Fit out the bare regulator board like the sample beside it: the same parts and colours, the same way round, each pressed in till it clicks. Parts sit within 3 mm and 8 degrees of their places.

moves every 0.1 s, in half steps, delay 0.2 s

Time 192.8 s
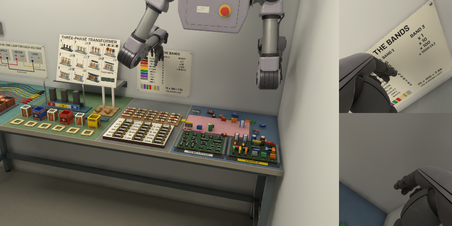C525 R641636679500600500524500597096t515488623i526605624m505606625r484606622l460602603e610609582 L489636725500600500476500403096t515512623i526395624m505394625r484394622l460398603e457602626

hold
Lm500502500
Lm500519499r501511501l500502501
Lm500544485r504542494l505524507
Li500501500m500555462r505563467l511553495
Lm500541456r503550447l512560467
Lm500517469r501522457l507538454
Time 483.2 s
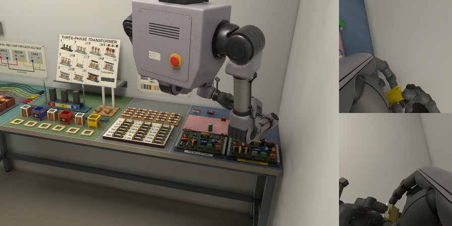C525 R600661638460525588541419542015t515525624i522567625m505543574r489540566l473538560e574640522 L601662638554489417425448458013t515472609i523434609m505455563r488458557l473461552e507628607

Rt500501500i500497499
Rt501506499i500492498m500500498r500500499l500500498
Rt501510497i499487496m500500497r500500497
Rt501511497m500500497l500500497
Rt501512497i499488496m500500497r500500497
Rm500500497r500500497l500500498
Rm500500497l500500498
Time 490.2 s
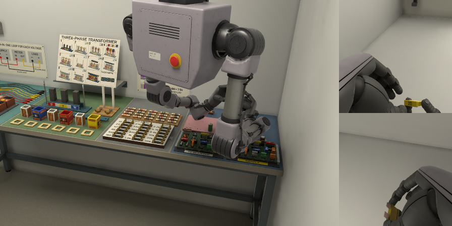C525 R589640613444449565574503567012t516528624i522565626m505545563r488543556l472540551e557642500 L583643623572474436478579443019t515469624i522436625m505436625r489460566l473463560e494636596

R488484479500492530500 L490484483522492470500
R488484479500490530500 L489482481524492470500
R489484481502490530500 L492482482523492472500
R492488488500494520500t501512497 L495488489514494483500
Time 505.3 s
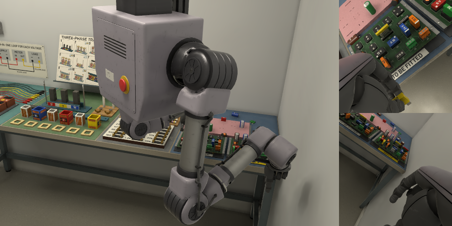C525 R592670479501600501533499594023t515520624i523573626m505543574r489540566l473538559e517641420 L531688582487587452479451416000t515462623i521446625m505447625r488457556l472460551e473641527

L501506517506464513500
L501506517506466513500
L501504517508466512500
L499502518508466512500
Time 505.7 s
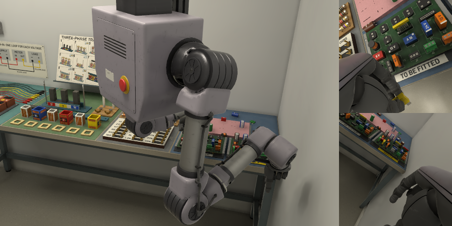C525 R592670479501600501533499594023t515520624i523573626m505543574r489540566l473538559e517641420 L531689586492587452503452412000t515462623i521446625m505447625r488457556l472460551e478640529

L499502518509466511500
L499500518509466511500
L501500517512466512500
L499498518512466512500
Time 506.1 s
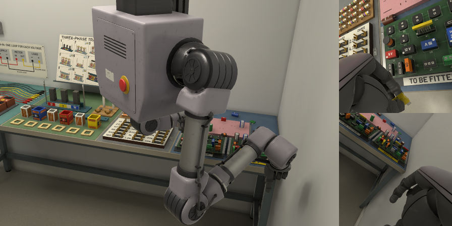C525 R592670479501600501533499594023t515520624i523573626m505543574r489540566l473538559e517641420 L531690590497590456533459415000t515462623i521446625m505447625r488457556l472460551e482639532

L499496518514468511500
L497496519514468511500
L499494518516468511500
L499492518516468511500
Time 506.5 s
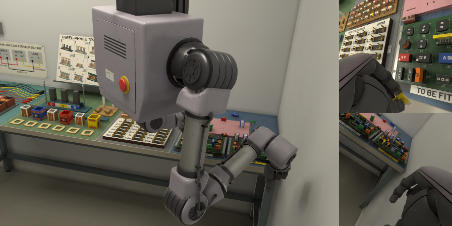C525 R592670479501600501533499594023t515520624i523573626m505543574r489540566l473538559e517641420 L531690594499593464556471423000t515462623i521446625m505447625r488457556l472460551e487637534

L499492518517470510500t506464480i498525486
L499490518520470511500
L499488518520470511500
L498488516520470511500
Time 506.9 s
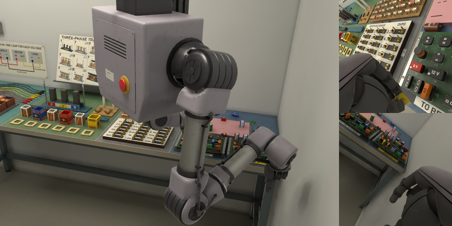C525 R592670479501600501533499594023t515520624i523573626m505543574r489540566l473538559e517641420 L531689598499597474573483434000t515462623i521446625m505447625r488457556l472460551e492636536

L498486516522470510500
L498484516522472510500
L498486516522474510500
L500508515521478508500
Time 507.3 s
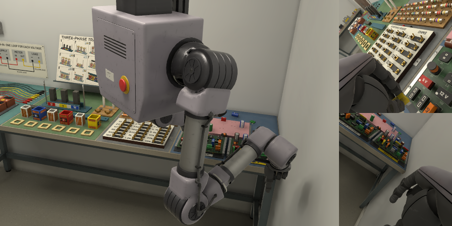C525 R592670479501600501533499594023t515520624i523573626m505543574r489540566l473538559e517641420 L530686603496600491588500452000t515462623i521446625m505447625r488457556l472460551e496633538

L500532511516484506500
L498552505510490502500
L499556503
L500536500500500500500
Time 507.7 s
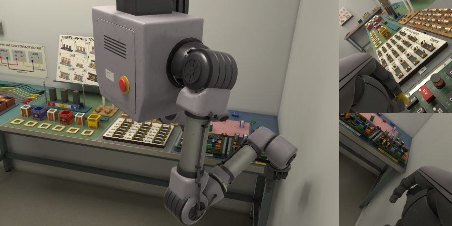C525 R592670479501600501533499594023t515520624i523573626m505543574r489540566l473538559e517641420 L530689606491599504594510467000t515462623i521446625m505447625r488457556l472460551e500631540

hold
L500500500
hold
hold
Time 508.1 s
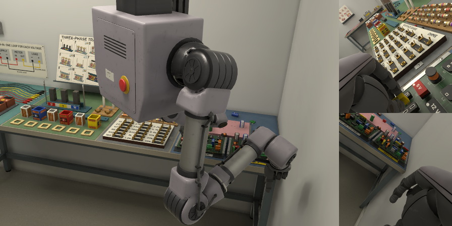C525 R592670479501600501533499594023t515520624i523573626m505543574r489540566l473538559e517641420 L530695606491599505594510468000t515462623i521446625m505447625r488457556l472460551e502629542

L499508498
L497518499
L497518499
L500512500
L499510498
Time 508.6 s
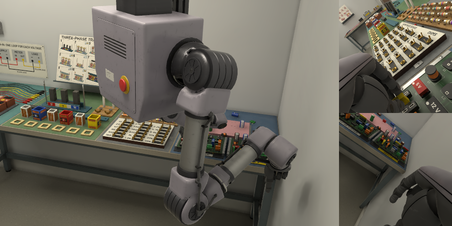C525 R592670479501600501533499594023t515520624i523573626m505543574r489540566l473538559e517641420 L530697606491599504594510467000t515462623i521446625m505447625r488457556l472460551e502629542

L498512496
L498512495500500500500
hold
hold
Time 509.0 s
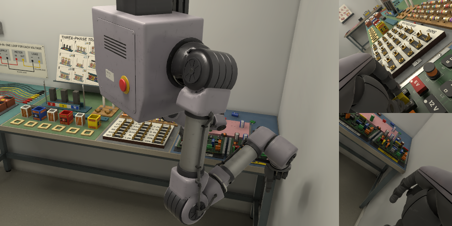C525 R592670479501600501533499594023t515520624i523573626m505543574r489540566l473538559e517641420 L530699606491599505594510468000t515462623i521446625m505447624r488457556l472460551e502629542

L497514493t506462479i498526486
L496520491t506461478i498527485m500520488
L495522489
L494524487
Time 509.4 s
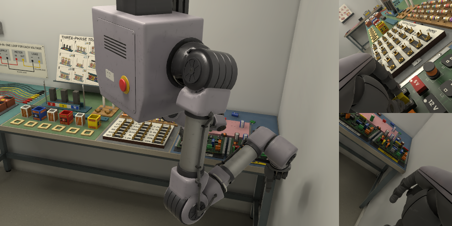C525 R592670479501600501533499594023t515520624i523573626m505543574r489540566l473538559e517641420 L530700606491599505594510468000t515462623i521446625m505447624r488457556l472460551e502629542

L493530484498500501500t507458474i498523488m500520487
L492534482
L490534483
L488534479
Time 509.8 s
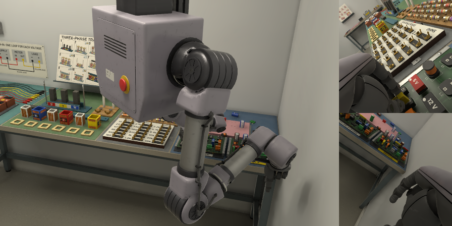C525 R592670479501600501533499594023t515520624i523573626m505543574r489540566l473538559e517641420 L530701606491599506594511468000t515461623i521446625m505447624r488457556l472460551e503629541

L488534477
hold
hold
L491526484
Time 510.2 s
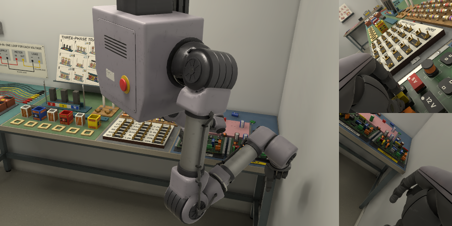C525 R593670480501600501533499594023t515520624i523573626m505543574r489540566l473538559e517641420 L530702606491599507594511468000t516461623i521446625m505447624r488457556l472460551e503629541

L493518490
L496510495
L497502499t504467483i499518491m500516491
L498502501t501488496i499506498m500506498
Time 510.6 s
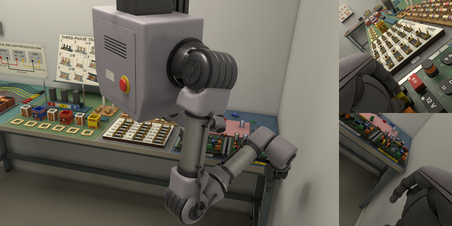C525 R592670479501600501533499594023t515520624i523573626m505543574r489540566l473538559e517641420 L530702606491599506594511468000t516461623i521446625m505447624r488457556l472460551e503629542

Lt500500499i500499500m500500499
Lt500500499m500500499
Lt500500499m500499499
Li500499500
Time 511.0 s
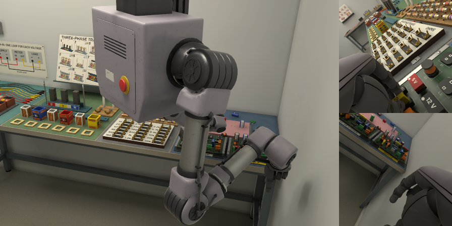C525 R592670479501600501533499594023t515520624i523573626m505543574r489540566l473538559e517641420 L530701606490599505594511468004t515463623i521444625m505446625r488457556l472460551e503628543

Lt500502500i500497500m500497500
Lt500503500i500496500m500497500
L499500498i500498500
L501494497
L502484499t500502500
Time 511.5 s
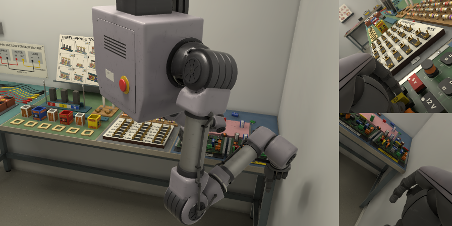C525 R592670479501600501533499594023t515520624i523573626m505543574r489540566l473538559e517641420 L530702606491599505594510468008t515465623i522441625m505443624r488457556l472460551e503628543

L502470499t500502500
L500458500t500500501i500499500r500501502l500501501
L500448500m500499501r500501505l500501504
L501440502m500498501r500503506l500501504
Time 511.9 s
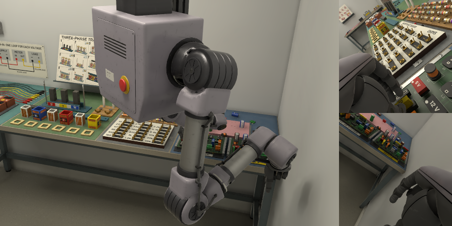C525 R592670479501600501533499594023t515520624i523573626m505543574r489540566l473538559e517641420 L530697606491599505594510468011t515467623i522441625m505442624r488457556l472460551e502629542

L498438501i500499500r500502506l500501505
L498442501r500501505l500501504
L500464500m500499500l500501504
Lt500500501r500500502
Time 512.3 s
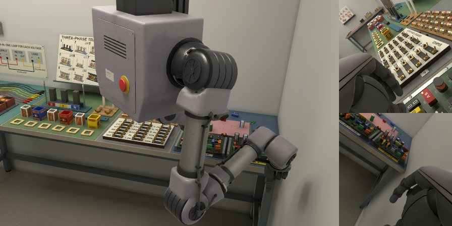C525 R592670479501600501533499594023t515520624i523573626m505543574r489540566l473538559e517641420 L530684606491599505594510468012t515466624i522440625m505440625r489460563l473462556e500631540

hold
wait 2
Rt500496501i500505501
Rt500487502i501515502
Rt500476501i502525500
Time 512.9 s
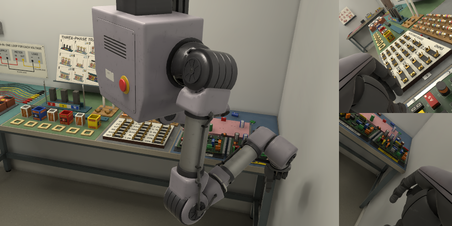C525 R592670479501600501533499594023t515520624i523573626m505543574r489540566l473538559e517641420 L530681606490599505594511468012t515466625i522439625m505439625r489460566l473462560e500631539

Rt500473499i502525498
Rt501481497i502517497
hold
Rt500497499
